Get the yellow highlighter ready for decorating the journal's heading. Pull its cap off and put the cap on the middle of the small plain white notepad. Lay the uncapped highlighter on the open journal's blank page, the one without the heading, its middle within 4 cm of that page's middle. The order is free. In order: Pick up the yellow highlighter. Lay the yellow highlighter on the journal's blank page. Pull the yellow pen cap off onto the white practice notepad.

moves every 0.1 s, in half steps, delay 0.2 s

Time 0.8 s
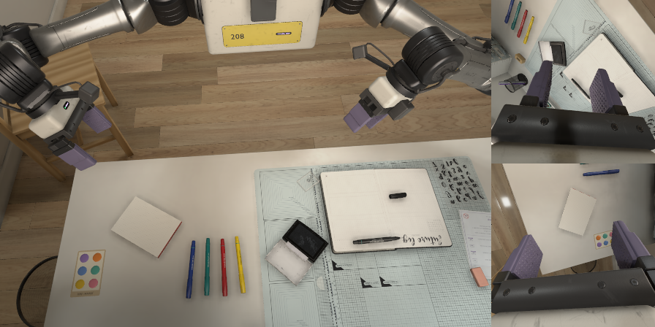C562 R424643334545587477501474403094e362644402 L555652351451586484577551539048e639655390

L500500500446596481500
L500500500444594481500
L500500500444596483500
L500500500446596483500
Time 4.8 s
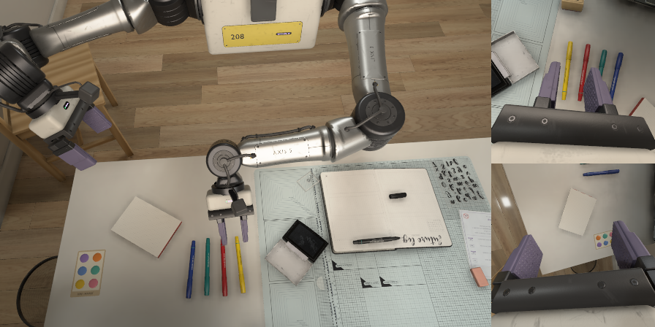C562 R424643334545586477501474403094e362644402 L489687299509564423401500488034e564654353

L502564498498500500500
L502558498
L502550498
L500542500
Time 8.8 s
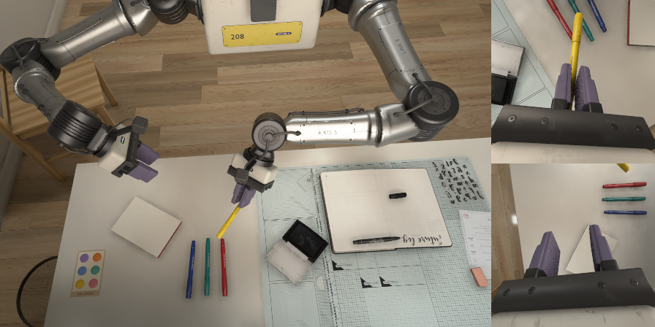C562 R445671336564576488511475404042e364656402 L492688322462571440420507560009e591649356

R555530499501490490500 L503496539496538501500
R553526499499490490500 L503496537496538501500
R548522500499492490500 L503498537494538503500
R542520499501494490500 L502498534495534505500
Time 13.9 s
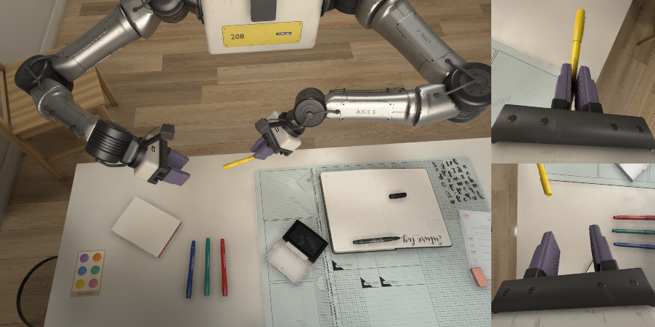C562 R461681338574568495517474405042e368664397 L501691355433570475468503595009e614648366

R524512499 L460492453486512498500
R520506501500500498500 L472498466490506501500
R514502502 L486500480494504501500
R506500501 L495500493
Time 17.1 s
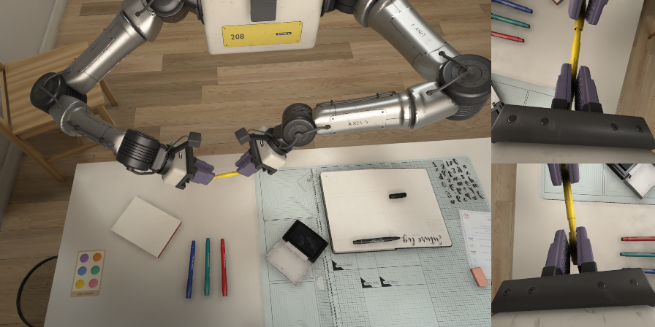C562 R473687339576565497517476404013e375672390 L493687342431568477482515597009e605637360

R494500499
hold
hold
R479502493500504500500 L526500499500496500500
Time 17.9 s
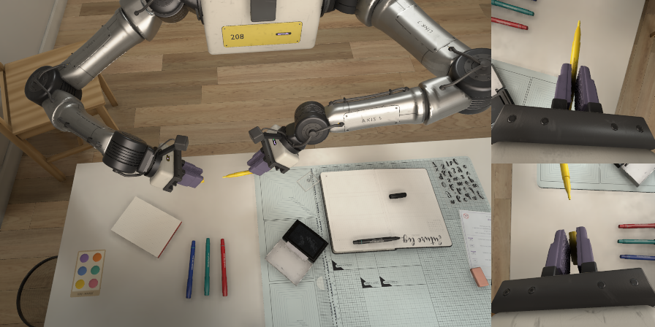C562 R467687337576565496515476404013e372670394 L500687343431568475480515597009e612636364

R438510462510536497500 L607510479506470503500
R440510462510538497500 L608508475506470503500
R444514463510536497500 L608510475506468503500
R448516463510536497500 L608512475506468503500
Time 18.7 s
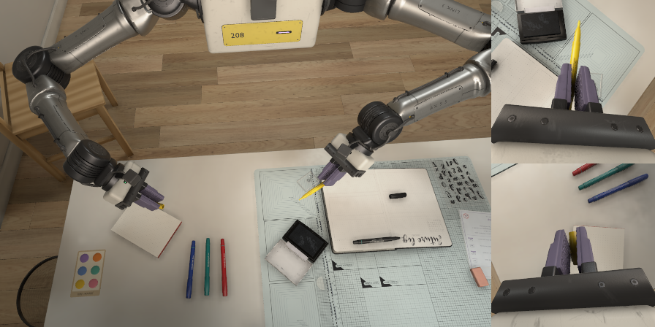C562 R442692322570565469466491406013e365664405 L545690334443568454442506581009e642640392

R469534478508532497500 L573526481506468503500
R482540486506524499500 L546532488504476502500
R491540493504516499500 L521536495502484502500
R496538498502508500500 L506538499
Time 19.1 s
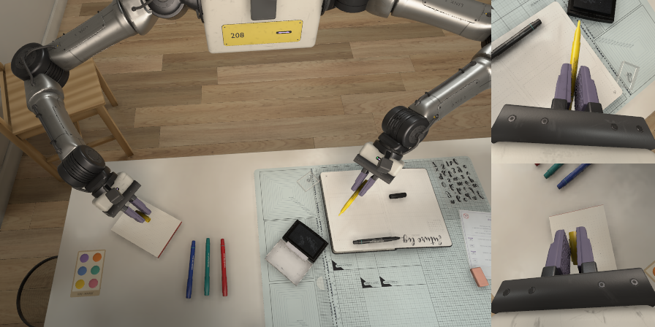C562 R433698316562566457444498417013e364663407 L564695330454570445424501565009e649642403

R498536500 L500534500
R500530500 L500526500
R500520500 L500518500
L500510500
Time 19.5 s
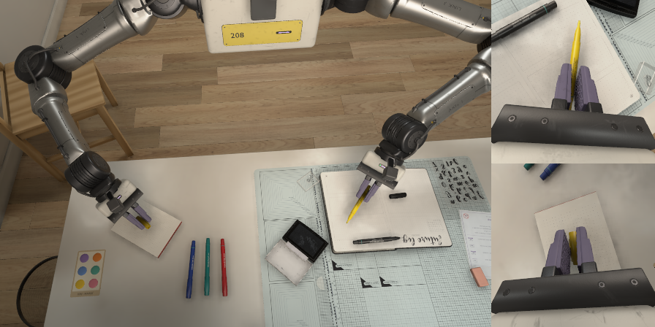C562 R432706315558567454438500421013e365666407 L567702329457570442419500559009e649646404

R500504500
hold
hold
R502500500500500500521 L500500500500500500525
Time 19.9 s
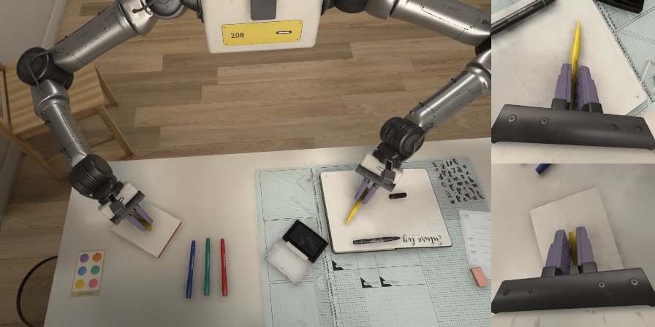C562 R432708315558567454438500421013e365667407 L567705329457570442419500559009e648648403

hold
hold
R500500500
hold
hold
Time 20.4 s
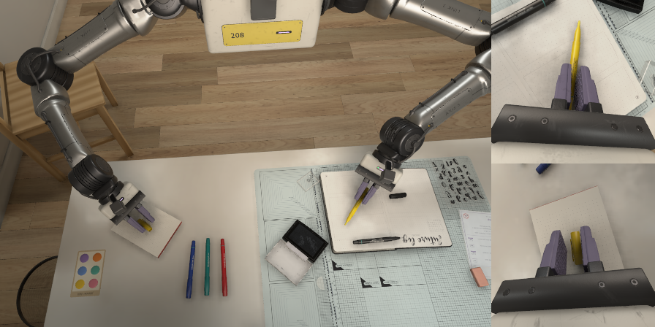C562 R432708315558567454438500421027e365667407 L567705329457570442419500559013e648648403

hold
hold
R500498500 L500496500
R498484500 L502484500
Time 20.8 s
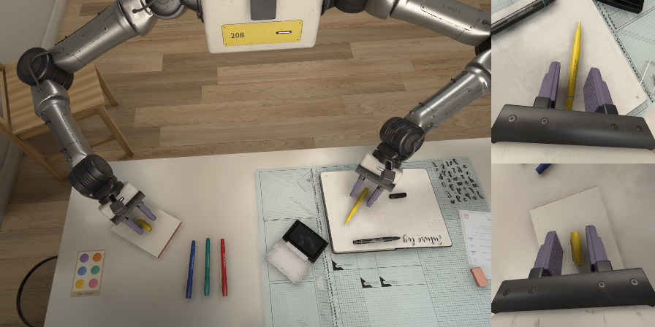C562 R432708315558567454438500421034e365667407 L567705329457570442419500559034e648648403

R498470502 L504470502
R493454505 L505456507
R487446510 L508446513
R475438519 L517438524
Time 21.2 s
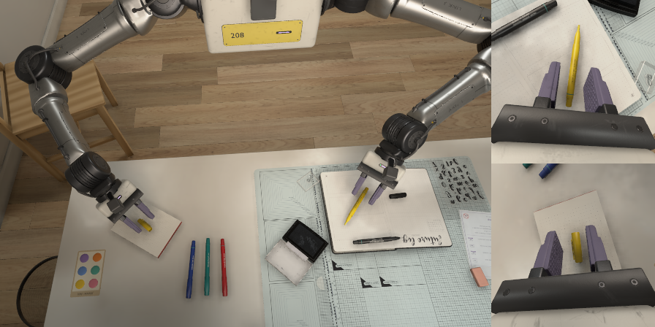C562 R432704316558567454438500421034e364666407 L568701329457570442419500559034e649646404

R466436528 L524436535
R462444531 L529444540
R464456530 L527458538
R478474517 L517476522
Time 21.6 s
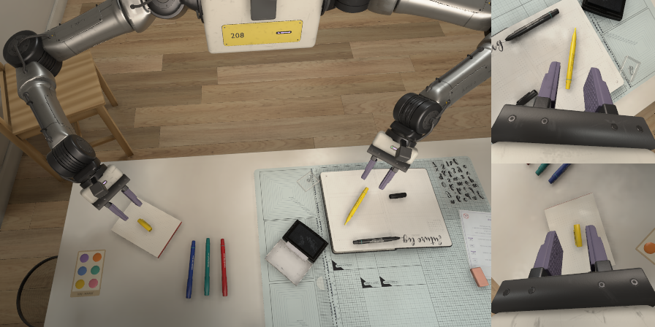C562 R426692320558567454438500421034e361658412 L571688335457570442419500559034e653641411

hold
R500500498 L500500500
hold
hold
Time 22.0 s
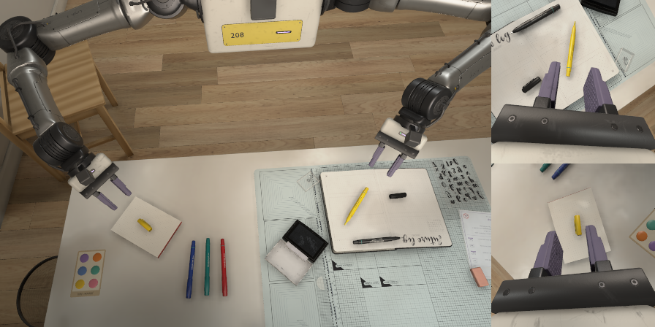C562 R422687323558567454438500421034e358652417 L574684339457570442419500559034e655639419

L500500500
hold
hold
hold
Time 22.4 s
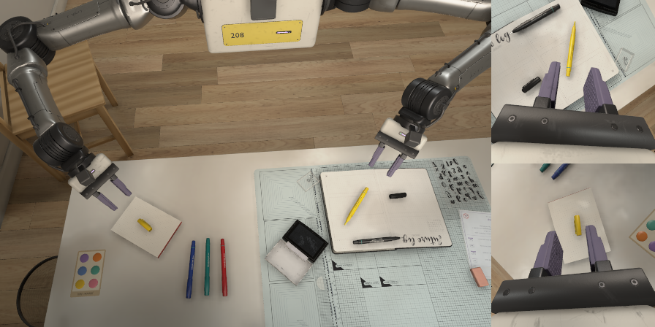C562 R422687323558567454438500421034e358652417 L574684339457570442419500559034e655639419

hold
hold
hold
hold
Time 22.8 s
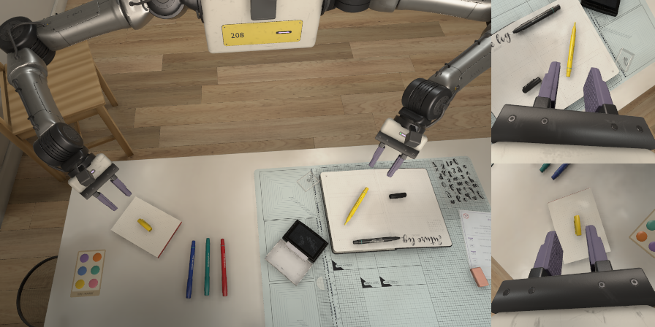C562 R422687323558567454438500421034e358652417 L574684339457570442419500559034e655639419

hold
hold
hold
hold
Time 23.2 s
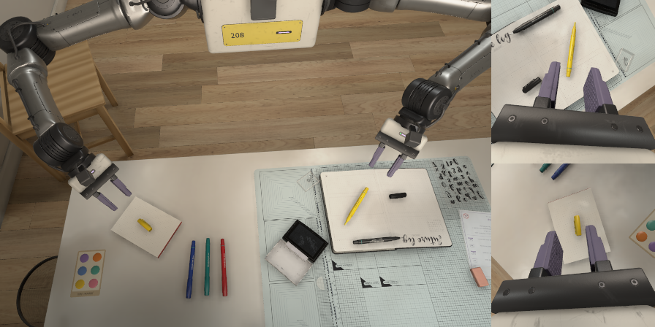C562 R422687323558567454438500421034e358652417 L574684339457570442419500559034e655639419

done
